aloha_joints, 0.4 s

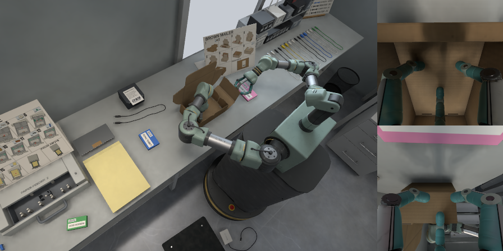R joints 62 63 -68 113 -84 63 54, 441 -162 84, 7 77 -64, -84 39 38, 44, tips 0 -30 133, 26 15 132, -26 15 132. L joints 83 30 -91 98 -130 104 60, 501 125 16, 0 0 -100, 91 42 0, 69, tips 0 43 145, 36 -21 145, -37 -22 145. Torso joints 293. Base. Camera 102 771 1190, 28 -40 -87, -67 -73 12
[1.442, 0.521, -1.586, 1.703, -2.261, 1.817, 1.053, 0.49, 0.000, 0.043, 0.145, 0.036, -0.021, 0.145, -0.037, -0.022, 0.145, 1.080, 1.092, -1.195, 1.969, -1.473, 1.091, 0.939, 0.31, 0.000, -0.030, 0.133, 0.026, 0.015, 0.132, -0.026, 0.015, 0.132, 0.293, 0.000, 0.000, 0.000]

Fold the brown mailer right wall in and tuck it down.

[1.413, 0.521, -1.596, 1.700, -2.280, 1.794, 1.064, 0.59, 0.000, 0.044, 0.146, 0.046, -0.025, 0.148, -0.047, -0.024, 0.147, 1.111, 0.983, -1.257, 2.004, -1.583, 1.010, 1.127, 0.31, 0.000, -0.030, 0.133, 0.026, 0.015, 0.132, -0.026, 0.015, 0.132, 0.295, 0.000, 0.000, 0.000]
